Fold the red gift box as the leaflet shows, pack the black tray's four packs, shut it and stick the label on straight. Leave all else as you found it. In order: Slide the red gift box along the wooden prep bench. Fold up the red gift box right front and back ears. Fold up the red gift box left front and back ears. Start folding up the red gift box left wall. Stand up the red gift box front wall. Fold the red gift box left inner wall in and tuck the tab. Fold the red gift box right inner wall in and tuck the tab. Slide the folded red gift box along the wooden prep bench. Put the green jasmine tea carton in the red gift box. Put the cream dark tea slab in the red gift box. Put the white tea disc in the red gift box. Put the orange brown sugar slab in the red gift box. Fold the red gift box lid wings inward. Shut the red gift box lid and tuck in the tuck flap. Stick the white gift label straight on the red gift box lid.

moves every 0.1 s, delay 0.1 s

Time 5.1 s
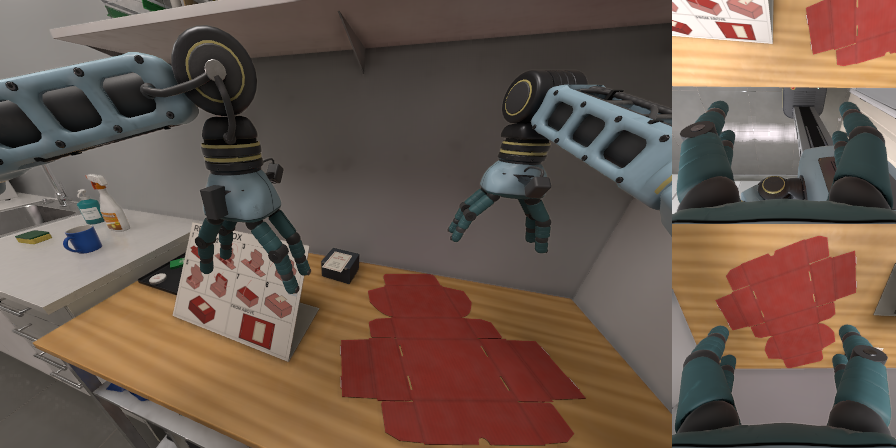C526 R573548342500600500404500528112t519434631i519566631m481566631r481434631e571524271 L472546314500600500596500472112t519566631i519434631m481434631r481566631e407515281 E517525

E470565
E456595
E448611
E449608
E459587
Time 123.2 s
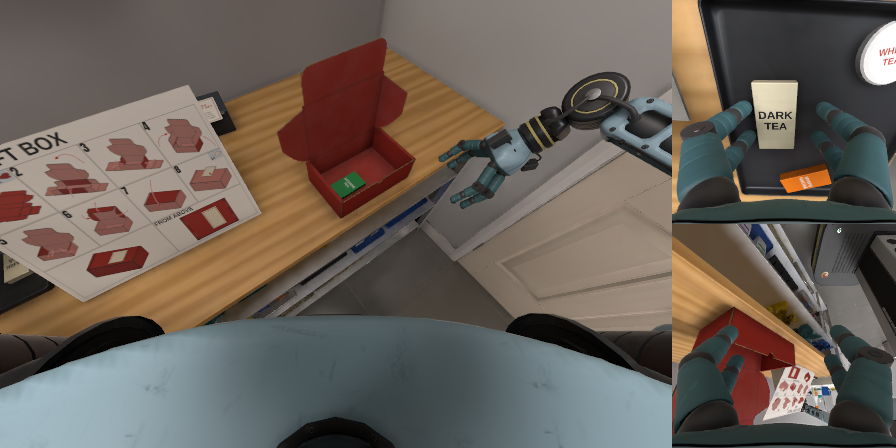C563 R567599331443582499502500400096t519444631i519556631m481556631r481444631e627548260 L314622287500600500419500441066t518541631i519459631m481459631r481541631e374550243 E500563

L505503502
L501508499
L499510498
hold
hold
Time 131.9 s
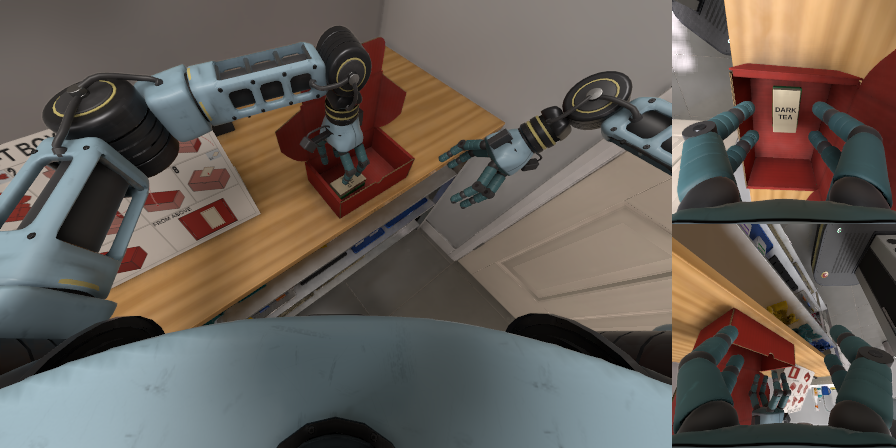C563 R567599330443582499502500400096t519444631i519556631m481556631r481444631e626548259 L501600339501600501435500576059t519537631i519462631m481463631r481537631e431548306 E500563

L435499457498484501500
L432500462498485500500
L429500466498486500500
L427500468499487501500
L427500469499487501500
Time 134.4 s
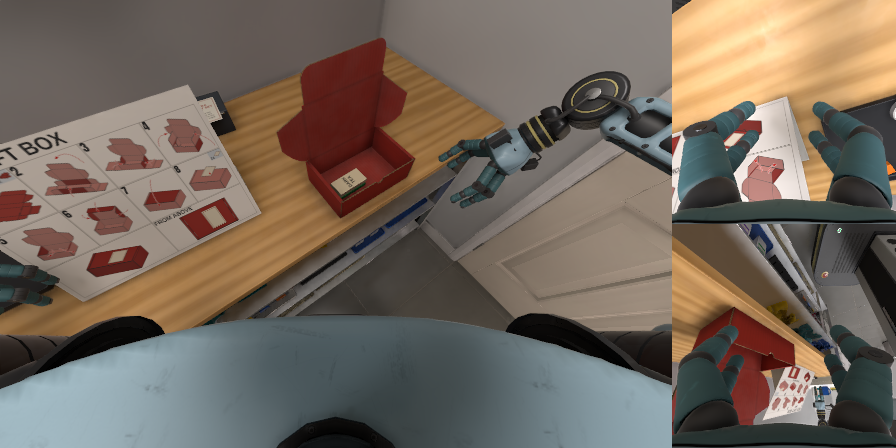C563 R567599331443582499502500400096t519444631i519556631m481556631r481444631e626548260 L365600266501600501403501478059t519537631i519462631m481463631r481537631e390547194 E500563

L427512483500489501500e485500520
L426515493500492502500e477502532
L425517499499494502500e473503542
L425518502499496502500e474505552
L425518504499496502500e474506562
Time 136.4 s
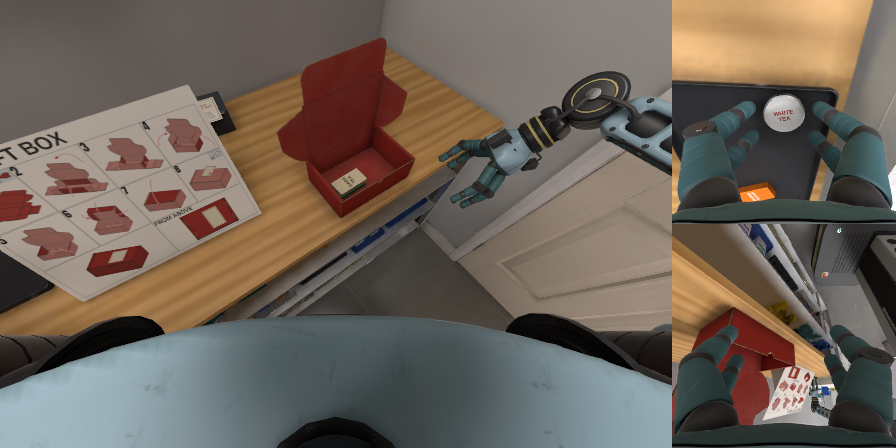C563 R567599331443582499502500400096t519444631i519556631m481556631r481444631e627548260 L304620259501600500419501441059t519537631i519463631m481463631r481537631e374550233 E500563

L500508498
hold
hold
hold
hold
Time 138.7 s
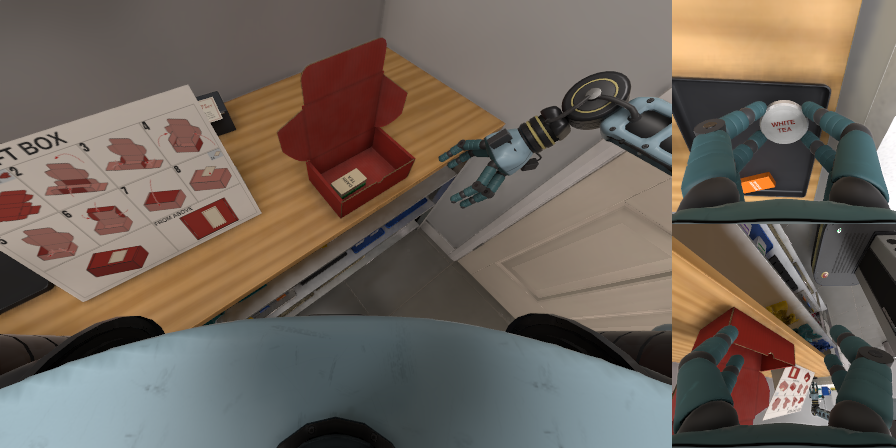C563 R567599331443582499502500400096t519444631i519556631m481556631r481444631e627548260 L304613259500600500419501441035t519525630i519475631m481473631r481527631e375549231 E500563

hold
hold
L521495498500501500500e505501468
L542490497500502500500e512500443
L560484495500503501500e520498428
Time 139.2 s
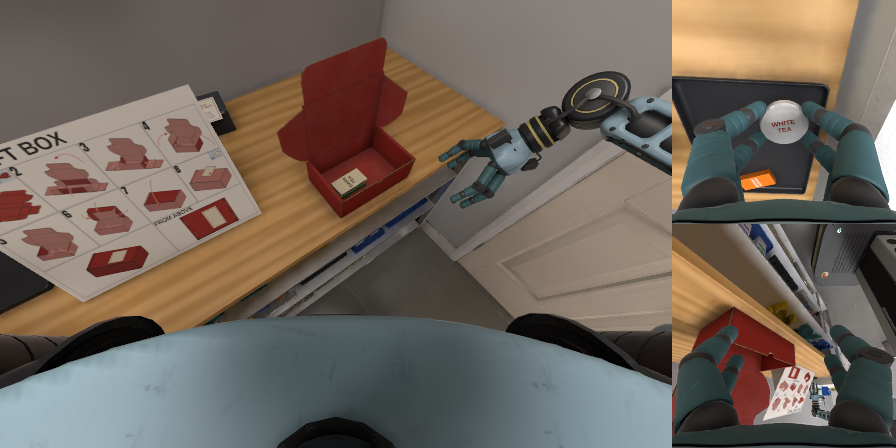C563 R567599331443582499502500400096t519444631i519556631m481556631r481444631e627548260 L305611258501600500419501441035t519525630i519475631m481473631r481527631e375548228 E500563

L570481494500503500500e525497433
L575480494501504500500e526497442
L577481495500504499500e527498450
L577483500500506499500
L577486507500509498500
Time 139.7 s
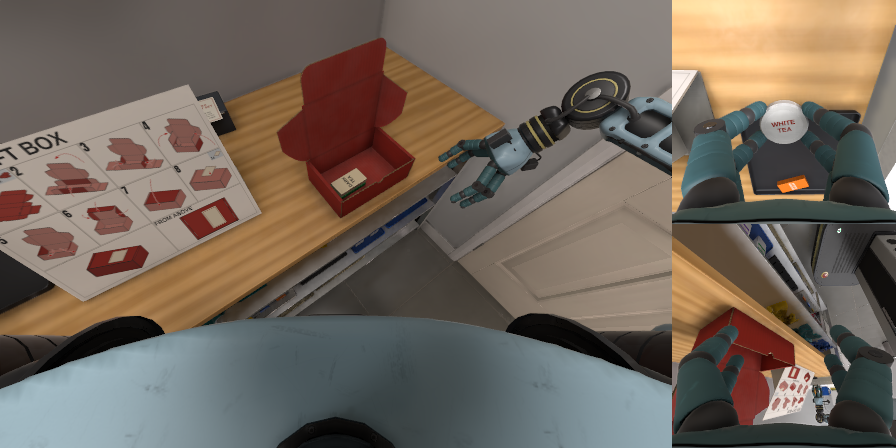C563 R567599331443582499502500400096t519444631i519556631m481556631r481444631e627548261 L332605258499600500417499445035t519525630i519475631m481473631r481527631e385548201 E500563

L575489516500514498500e514498482
L574492525500517498500e506501492
L572494531500520498500e498501503
L571496534500521498500e492500509
L570496535500521498500e486501518
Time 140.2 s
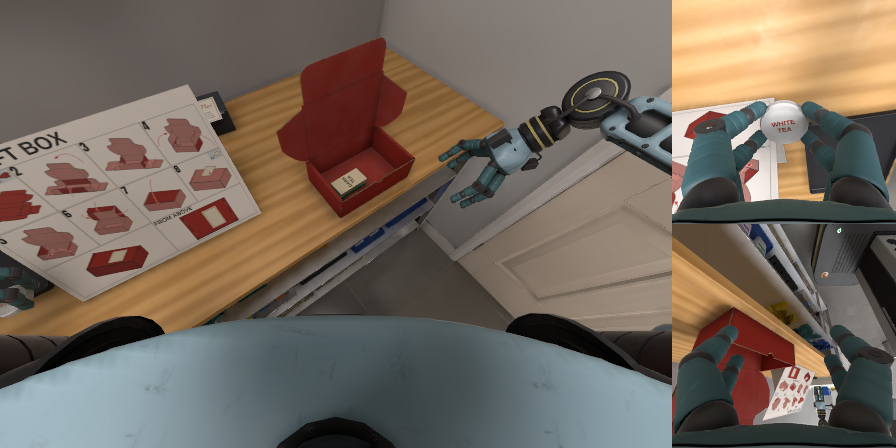C563 R567599331443582499502500400096t519444631i519556631m481556631r481444631e626548261 L363600265498600500408499462035t519525630i519475631m481473631r481527631e390547194 E500563

L571496535500521498500e482501524
L570497535500520498500e478500533
L570498535500520499500e475500544
L570498535500519499500e474500554
L570499536501519499500e475501564
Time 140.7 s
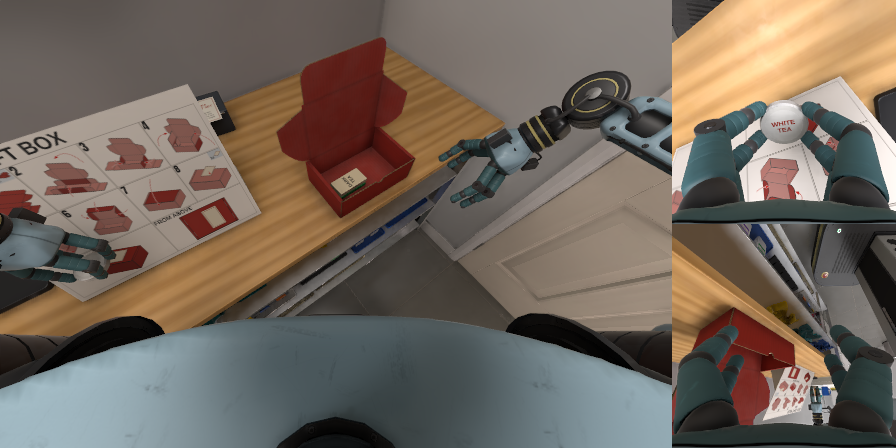C563 R567599331443582499502500400096t519444631i519556631m481556631r481444631e626548260 L391599280499600499400499490035t519525630i519475631m481473631r481527631e383546205 E500563

L570499536501518498500e479501573
L570500536501518498500e485501582
L570499536500518499500e493501588
L570499536500518499500
L570499536500518499500
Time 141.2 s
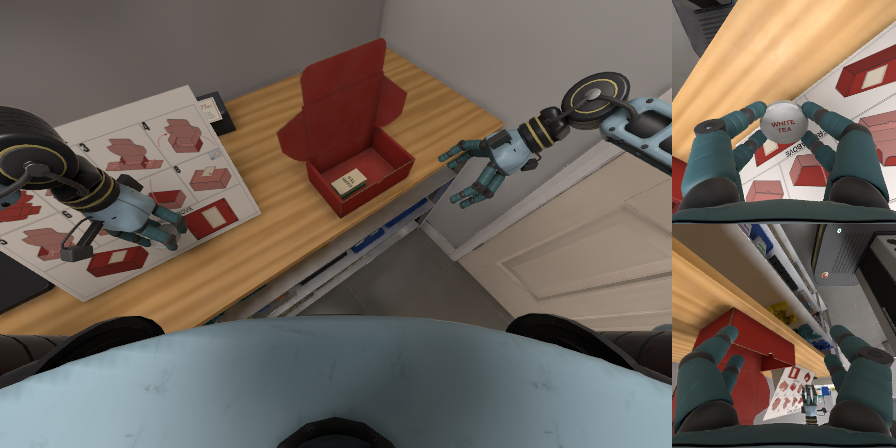C563 R567599331443582499502500400096t519444631i519556631m481556631r481444631e627548260 L420599296499600500401499516035t519525630i519475631m481473631r481527631e374547235 E500563

L571500535501517499500
L572500533501517499500
L573500531501516499500
L573500529501516499500
L574500528501515499500
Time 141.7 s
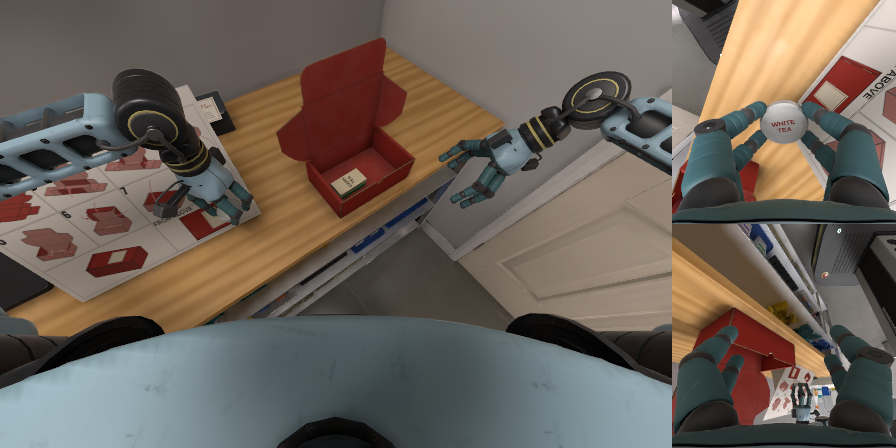C563 R567599330443582499502500400096t519444631i519556631m481556631r481444631e626548260 L448599311499600499408499540035t519525630i519475631m481473631r481527631e383548272 E500563

L574500527501515499500e559499558
L574500527500515499500e563498551
L573500529501515499500e566497543
L571500532501515499500
L568499537501516499500
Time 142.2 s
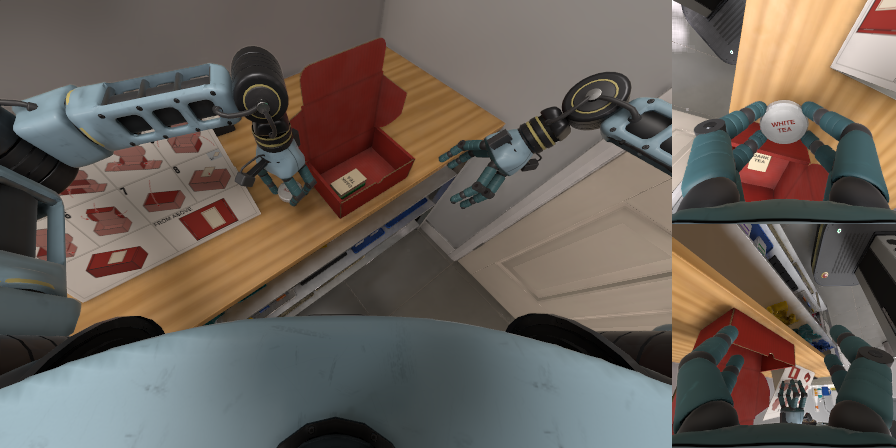C563 R567599330443582499502500400096t519444631i519556631m481556631r481444631e626548260 L478599324499600499419500559035t519525630i519475631m481473631r481527631e407548297 E500563

L564498542501516498500
L560502545501517498500
L556508546501517499500
L541525536502514499500
L519545521
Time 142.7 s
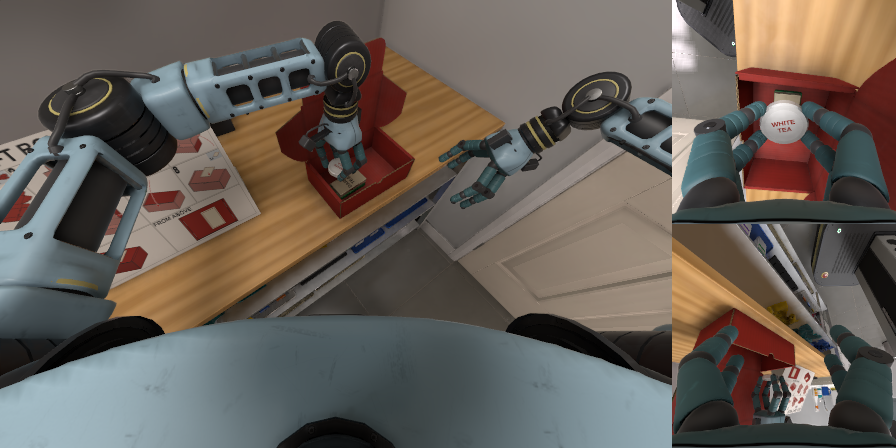C563 R567599330443582499502500400096t519444631i519556631m481556631r481444631e626548259 L502599340500600498433501574035t519525630i519475631m481473631r481527631e437547306 E500563

L502552508502504499500
L496545501
L496529499
hold
hold
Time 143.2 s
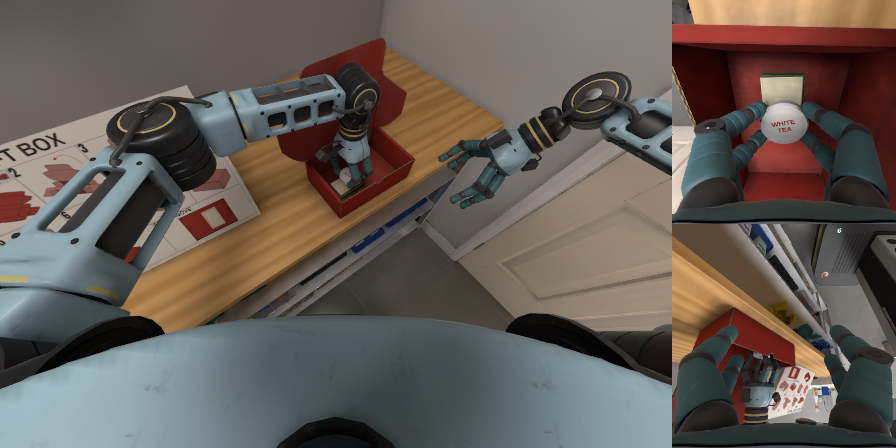C563 R567599330443582499502500400096t519444631i519556631m481556631r481444631e626548259 L509617347500600499441501580035t519525630i519475631m481473631r481527631e445555306 E500563

hold
L499500499
hold
Lt500495499i500509498m500510498r500490498
L500499498t500498500i500503500m500503500r500497500
L500494497t500501500i500499500m500499500r500501500
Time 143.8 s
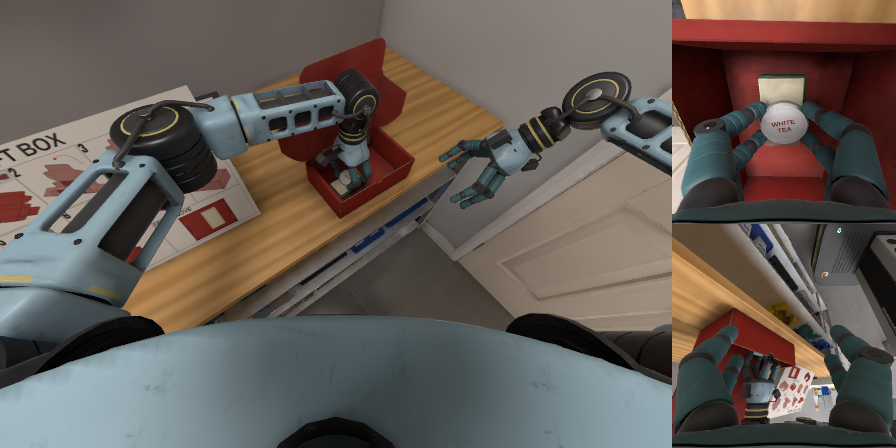C563 R567599330443582499502500400096t519444631i519556631m481556631r481444631e626548259 L509618347500600500441500581035t519526630i519474631m481473631r481527631e445556306 E500563

L500471497t500503500i500497500m500497500r500503500
L496450494t500506500i500494500m500495500r500505500
L484444484500498500500t500510500i500490500m500492500r500509500
L469453470500497500500t500507500r500506500
L455471459500495500500i500495500m500496500
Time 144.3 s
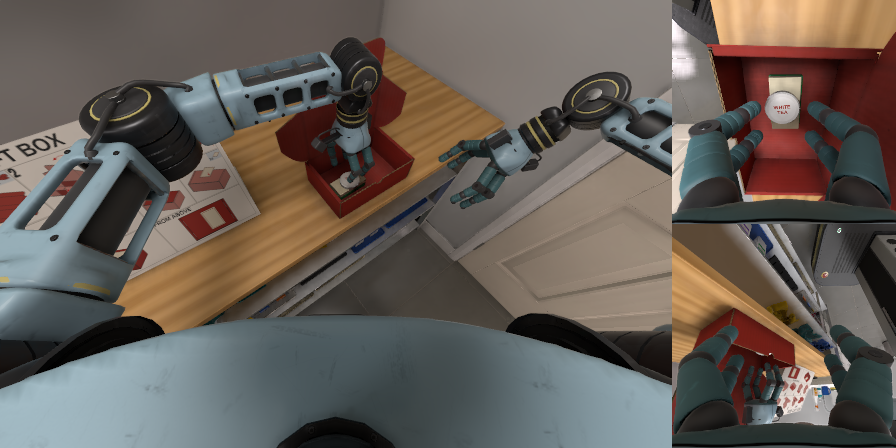C563 R567599330443582499502500400096t519444631i519556631m481556631r481444631e626548259 L507604344500600500440500580051t519534631i519467631m481466631r481534631e441550306 E500563

L445486452499494500500i500499500
L437494453499493500500
L433498456499493501500
L429499461499494501500
L427499465498494501500
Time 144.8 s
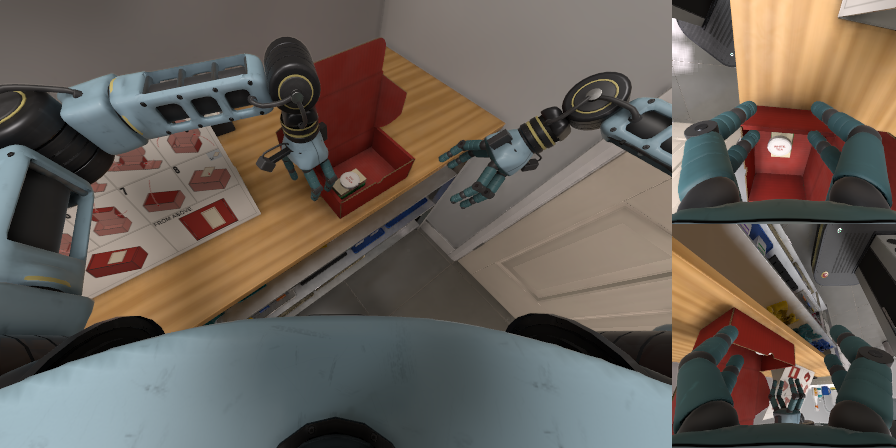C563 R567599330443582499502500400096t519444631i519556631m481556631r481444631e626548259 L487598328501600501434500575056t519536631i519464631m481464631r481536631e414547300 E500563

L426499468498494501500
L426499469498493501500
L426499469499494501500
L426499468499494501500
L426499467499494501500
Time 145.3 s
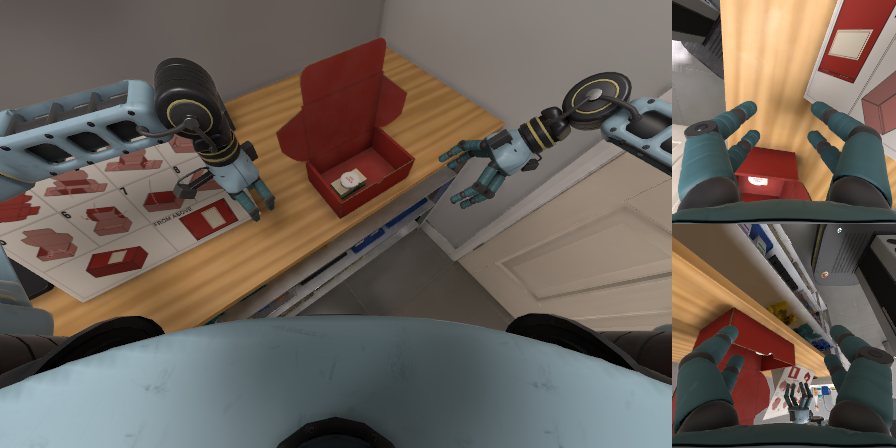C563 R567599330443582499502500400096t519444631i519556631m481556631r481444631e626548259 L454598313501600501427500568056t519536631i519464631m481464631r481536631e388548280 E500563

L426499466499494501500
L428499464499494501500
L429499462499494501500
L430499461499494501500e494497410
L431500460499494501500e504499411
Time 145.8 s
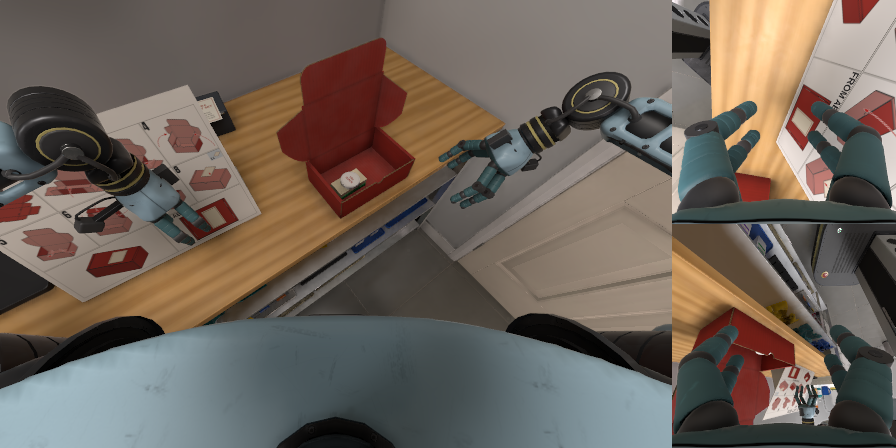C563 R567599330443582499502500400096t519444631i519556631m481556631r481444631e627548260 L424597299501600501421500562056t519536631i519464631m481464631r481536631e374547245 E500563

L432500458499494500500e514501415
L434500455499494500500e522501420
L437500451499494501500e528503425
L442500449500494501500
L452500454500495501500
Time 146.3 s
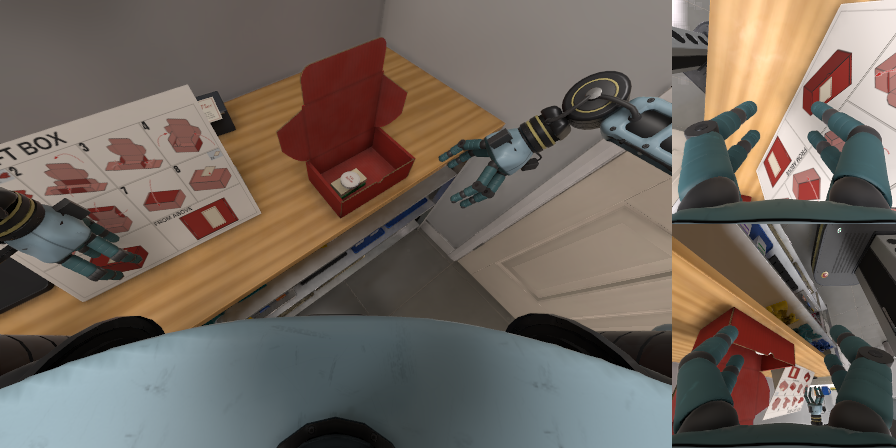C563 R567599331443582499502500400096t519444631i519556631m481556631r481444631e627548260 L397597281501600500416501555056t519536631i519464631m481464631r481536631e380547209 E500563

L464500463499496501500
L478500477
hold
hold
hold
